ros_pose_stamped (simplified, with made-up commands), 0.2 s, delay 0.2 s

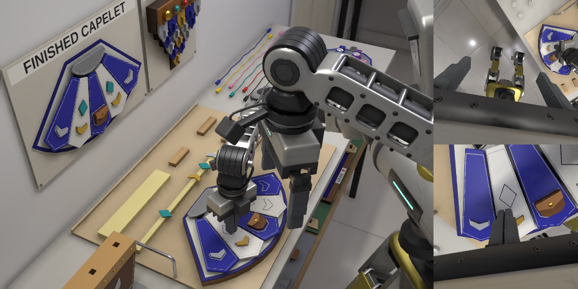R 389 -200 895, 0 0 -100, -88 -47 0, 0. L 392 95 1299, 0 0 -100, 0 -100 0, 110. Base. Camera 587 583 1800, -16 -76 -63, -98 21 0
right_pose: {position: {x: 0.3888, y: -0.1998, z: 0.8954}, orientation: {x: -0.857, y: 0.516, z: 0.001, w: 0.002}}
right_gripper: {position: 0.0004}
left_pose: {position: {x: 0.3922, y: 0.0953, z: 1.2994}, orientation: {x: 1.000, y: 0.000, z: 0.001, w: 0.000}}
left_gripper: {position: 0.1100}
base: {forward: 0.0000, left: 0.0000, turn_left: 0.000}

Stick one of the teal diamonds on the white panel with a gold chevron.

right_pose: {position: {x: 0.4803, y: -0.2761, z: 0.9012}, orientation: {x: -0.816, y: 0.578, z: -0.002, w: 0.001}}
right_gripper: {position: 0.0330}
left_pose: {position: {x: 0.3926, y: 0.0949, z: 1.2993}, orientation: {x: 1.000, y: 0.000, z: 0.000, w: 0.000}}
